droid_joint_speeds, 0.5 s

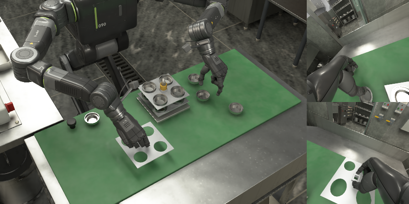R joints 97 41 -96 77 -97 45 -134, 658 -180 87, 0 35 -94, 100 2 0, 10, tips 14 29 125, 15 65 125, 6 44 66, -10 41 59, -22 40 53. L joints 94 38 -81 95 58 -80 75, 597 156 122, 2 -14 -99, -97 -25 1, 44, tips 15 -6 124, 15 -87 125, 6 -44 74, -10 -40 66, -22 -39 59. Torso joints 247. Base. Camera 1326 -574 1079, -58 38 -72, 54 84 1

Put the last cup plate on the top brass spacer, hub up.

[0.36, -0.03, -0.03, 0.53, -0.14, 0.32, 0.63, 1.00, 0.002, 0.012, -0.003, 0.002, -0.009, -0.003, 0.000, 0.000, -0.003, 0.000, 0.002, -0.005, 0.000, 0.001, -0.002, -0.04, -0.12, -0.12, -0.68, -0.02, 0.27, -0.54, 0.54, 0.000, 0.000, 0.000, 0.000, 0.000, 0.000, 0.000, 0.000, 0.000, 0.000, 0.000, 0.000, 0.000, 0.000, 0.000, 0.001, 0.000, 0.000, 0.000]
